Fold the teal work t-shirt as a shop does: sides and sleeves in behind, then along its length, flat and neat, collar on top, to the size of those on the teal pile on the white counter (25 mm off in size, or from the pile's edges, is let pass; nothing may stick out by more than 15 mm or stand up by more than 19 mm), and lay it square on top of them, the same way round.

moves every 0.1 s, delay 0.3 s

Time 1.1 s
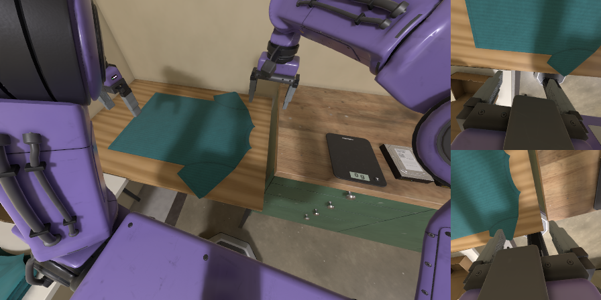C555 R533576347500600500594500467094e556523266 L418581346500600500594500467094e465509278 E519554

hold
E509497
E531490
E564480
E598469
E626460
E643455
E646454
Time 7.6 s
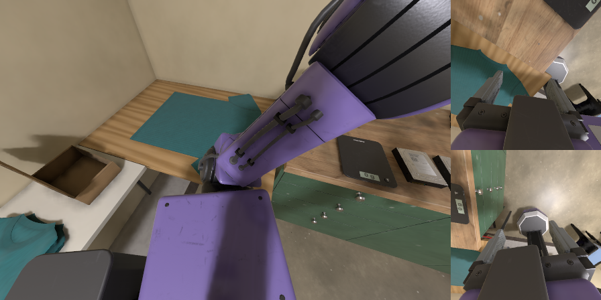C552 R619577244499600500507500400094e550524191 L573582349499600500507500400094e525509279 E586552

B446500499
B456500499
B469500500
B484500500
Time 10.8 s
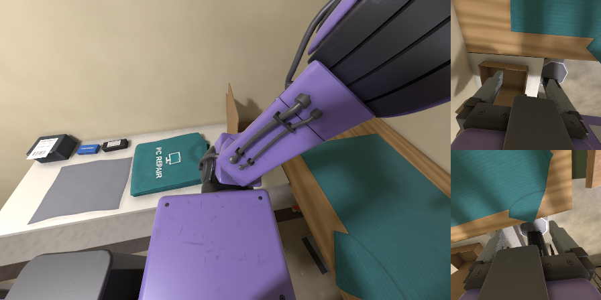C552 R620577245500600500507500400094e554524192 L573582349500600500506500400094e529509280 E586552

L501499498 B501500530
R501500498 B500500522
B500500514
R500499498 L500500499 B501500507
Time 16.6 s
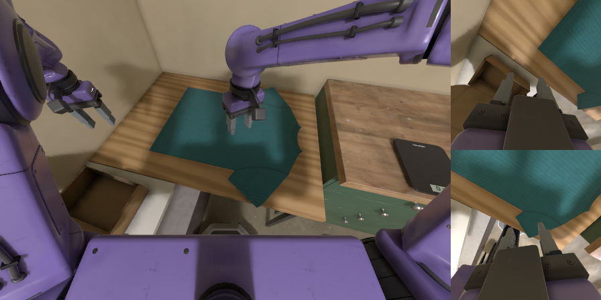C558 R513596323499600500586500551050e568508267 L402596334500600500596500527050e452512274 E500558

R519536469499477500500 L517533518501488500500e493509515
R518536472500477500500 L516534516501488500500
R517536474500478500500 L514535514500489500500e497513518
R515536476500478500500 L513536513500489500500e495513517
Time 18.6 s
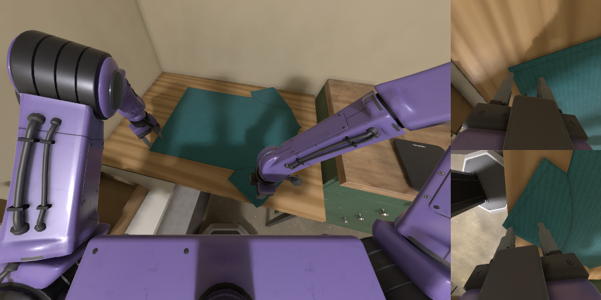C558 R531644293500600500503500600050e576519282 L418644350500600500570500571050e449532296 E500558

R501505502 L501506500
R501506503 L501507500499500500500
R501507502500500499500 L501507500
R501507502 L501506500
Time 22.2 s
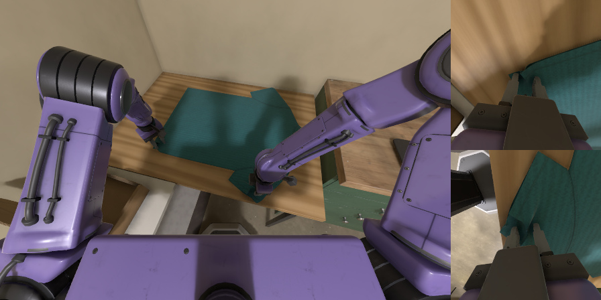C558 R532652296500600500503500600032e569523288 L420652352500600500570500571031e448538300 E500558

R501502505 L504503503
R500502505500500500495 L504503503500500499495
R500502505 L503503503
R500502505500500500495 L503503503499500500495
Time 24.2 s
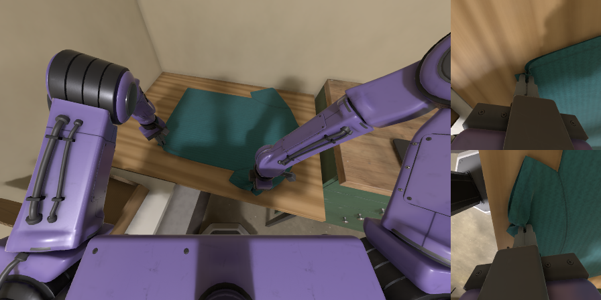C558 R532652299500600500503500600004e571524289 L423652354500600500570501571005e450539300 E500558

hold
L500503501
hold
hold
R500503502
hold
R500502501
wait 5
R500503502
hold
R500502501
hold
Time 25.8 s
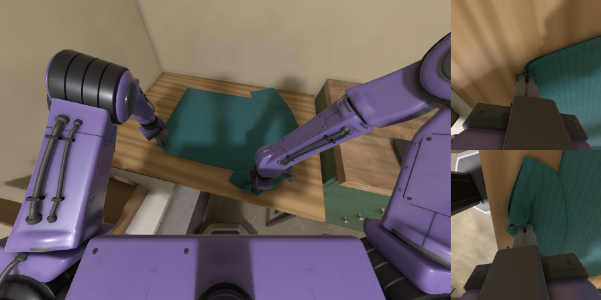C558 R532652299500600500503500600004e571524289 L423652354500600500570501571005e450539301 E500558

hold
L500504501
hold
R500503502 L500503501
hold
hold
R500502501
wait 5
R500503502
hold
hold
R500502501
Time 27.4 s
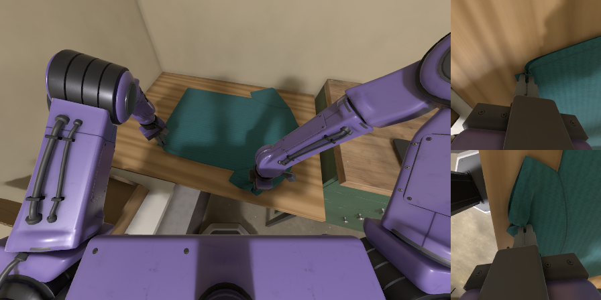C558 R532652299500600500503500600004e571524289 L423652354500600500570501571005e450539300 E500558

hold
L501504501
hold
L500503501
R500503502
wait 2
R500500501499500500500 L500501501
R500498501498501500500 L500498501499499500500
R500495500496501501500 L500495499
R499492498495501501500 L500493498498498500500
R499490495495501501500 L499491495498498500500
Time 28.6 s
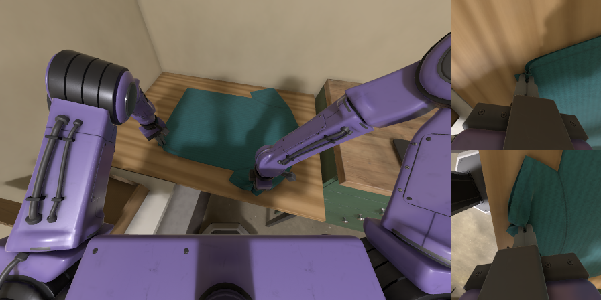C558 R532652299500600500503500600004e571524289 L423652354500600500570501571005e450539300 E500558

R498489493495501501500 L498490493498497501500
R497489491494501502500 L497490490498497501500
R497490489494501502500 L497491488497497501500e499490494
R497491486494501501500 L497491486497497501500e496489494
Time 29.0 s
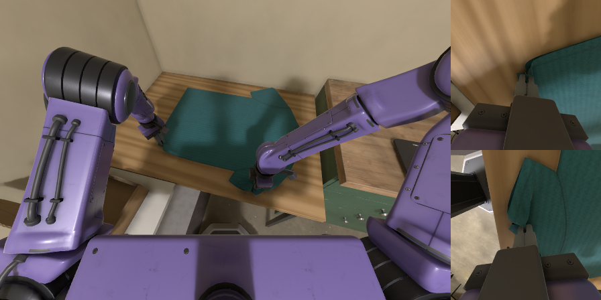C558 R532649298499600494504506600004e578525288 L423650353500600497568502573005e450537299 E500558

R497491485494501501500 L496493484497497500500
R496491483494501501500 L495493484498497500500
R496492483494501501500 L495495483498497500500
R496494484495501501500 L496495484498498501500
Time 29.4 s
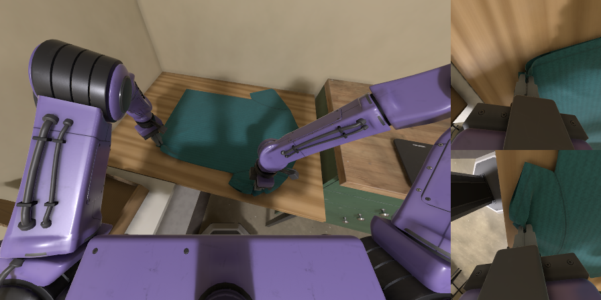C558 R531646295497599488505512599004e582525287 L422647349499600495566505575005e450534297 E500558

R497496486496500501500 L497496485498498501500
R498497491 L497497490
L498499495
hold
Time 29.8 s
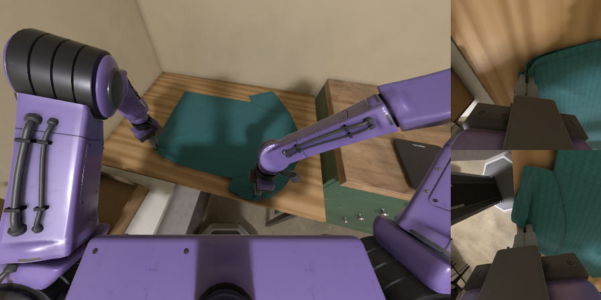C558 R529643290496598482506518598004e584525286 L420645344499600492564507577005e450531295 E500558

hold
hold
hold
hold
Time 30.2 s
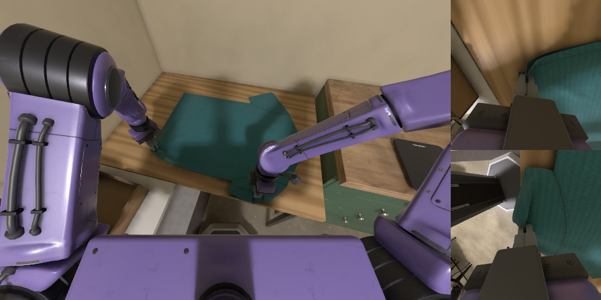C558 R529643287495598480506520598004e585525285 L420644341498600491563508578005e450530294 E500558

R501483506499502500500 L502494505499496501500
R503466514499504500500 L503490511498492502500e502501500
R506455523499505500500 L504487514498489503500e499501501
R508457527499506499500 L504489513498488503500
R509463532498506499500 L503491513498488502500
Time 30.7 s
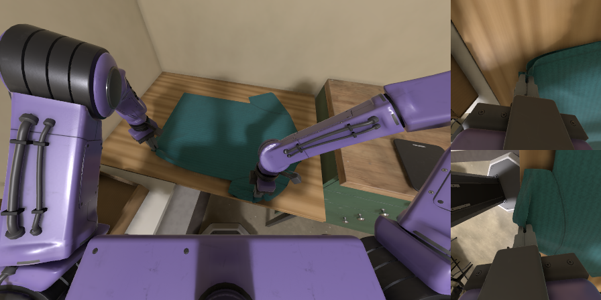C558 R529640288495598480507521598004e586525285 L420643342498600491561508579005e450530294 E500558

R509468536498506498500 L502493513497488502500
R509473540498505499500e506503499 L503495514497488502500e498508506
R510478542498505499500e502504503 L504496514497488503500e495507506
R511483543499505499500e499506508 L504497514498488503500
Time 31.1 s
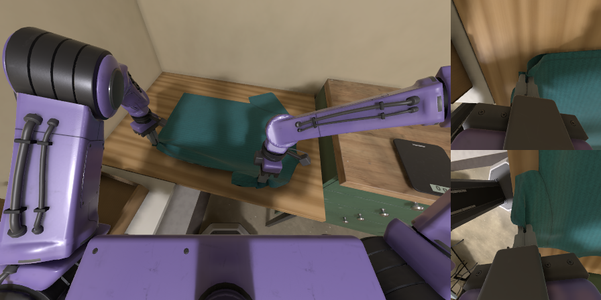C558 R532626298494598479514522597004e593522277 L421639347497599488549512586005e450531295 E500558

R512488544499506498500 L504497515498488503500
R512492545499505498500 L503498515498488503500
R512495546499505499500 L503499515497488503500
R512499546499505499500 L503500514497489503500
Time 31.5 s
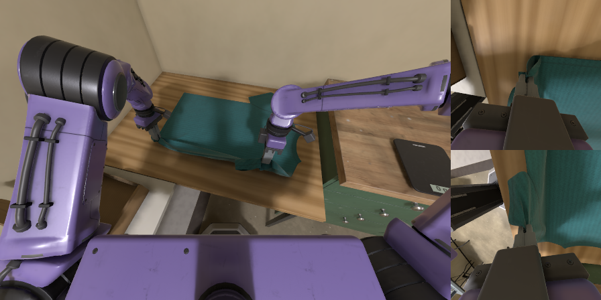C558 R535618312494597477520524595004e594523277 L422638352495599484536517592005e449534297 E500558

R512503546499506499500 L504501514498489503500
R511507544499506498500 L504502513498489503500
R511511544499506499500 L503504513498488503500
R510517542499505499500e488523524 L503505513498488503500
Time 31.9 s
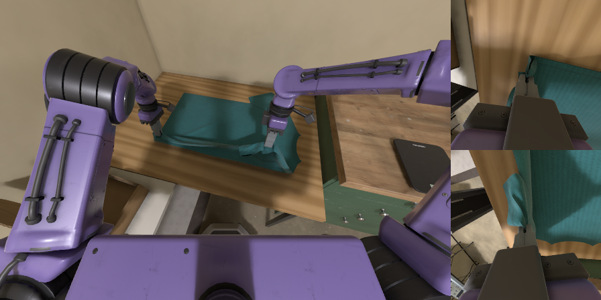C558 R540617330494597476527525593004e590527284 L424638357494598480520521596005e449540300 E500558

R510520539500505499500e489525523 L502506511498489503500
R507516526 L502505508498492503500
hold
R501502503
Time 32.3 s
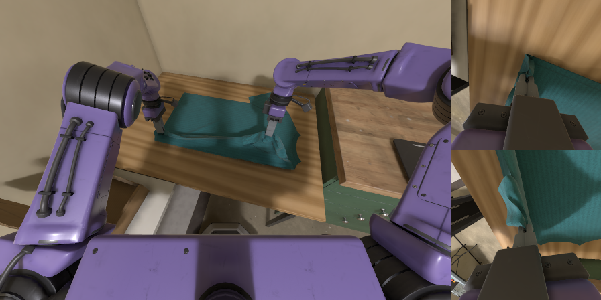C558 R543621343493596474533527591004e587532290 L425639361494597477508524597005e448544303 E500558

hold
hold
hold
hold
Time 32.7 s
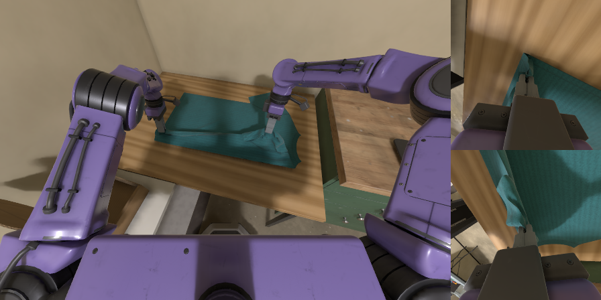C558 R545624348493597475535526590004e585537294 L425640363493597475502525597005e448548304 E500558

hold
hold
hold
R500500499 L500500498 B501500500
R500500497 L500500497 B503500500
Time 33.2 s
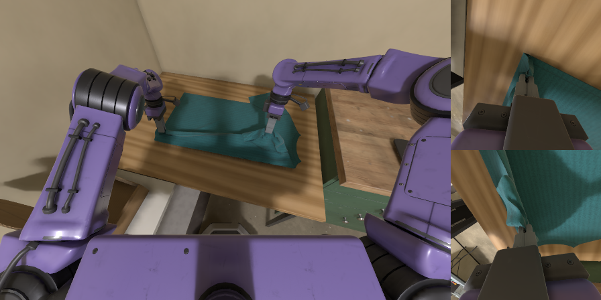C558 R545624348493597475535526590004e585537294 L425640363493597475502525597005e448548304 E500558

R500500494 L500500494 B505500500
R500500492 L500500492 B507500500
R500500490 L500500490 B509500500
R500500487 L500499488 B511500500
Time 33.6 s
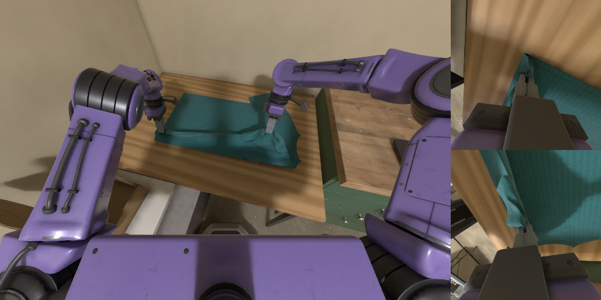C558 R545624347493597475535526590004e585536294 L425640362493597475502525597005e448547304 E500558

R500500485 L500500485 B513500500
R500499484 L500500484 B514500501
R500500483 L500500482 B515500501
R500500481 L500500481 B515500500
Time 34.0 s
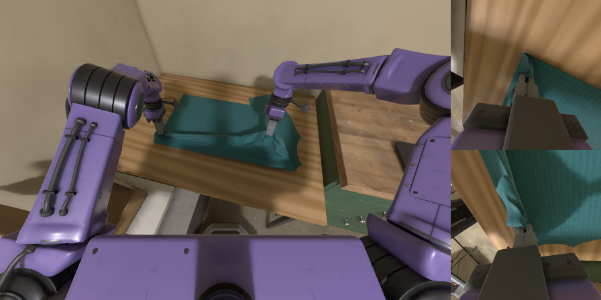C558 R545624344493597475535525590004e587534292 L425640358493597475502525597005e450544303 E500558

R500500480499500500500 L500499480 B516500500
R500499479 L500499480 B517500500
R500499480 L500499480 B517500500
R500500480 L499500480 B516500500
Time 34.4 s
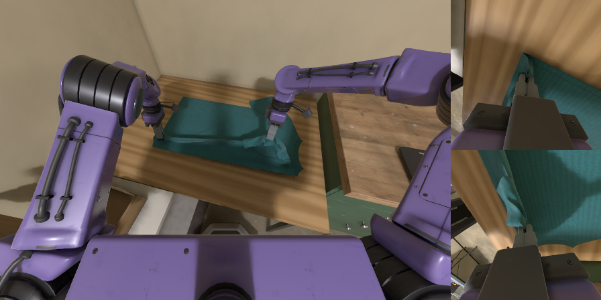C558 R545624338493597475535525590004e589532289 L425640353493597475502525597005e452541300 E500558

R500500481 L499500480 B515500500
R500500481e508496491 L500500481 B515500500
R500499482e508497492 L500500483 B514500500
R500500484 L500500485 B513500500
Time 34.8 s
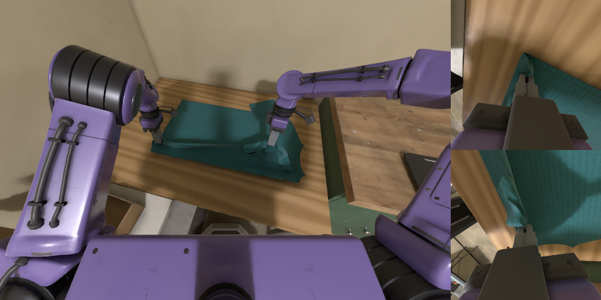C558 R545624331493597475535526590004e591530286 L425640346493597475502525597005e454536297 E500558

R500500487 L500500487 B511500500
R500500488 L500499488 B509500500
R500499490 L500500490 B507500500
R500499493 L500499493 B505500500
